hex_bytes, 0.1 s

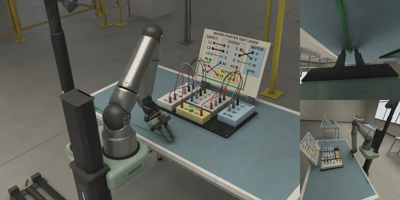R 30 1030 1426, 52 70 -48, 68 0 73, 26. Base. Camera 1888, -3 49 87, 100 7 0

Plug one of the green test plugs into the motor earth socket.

800800800800800800FFF800800800
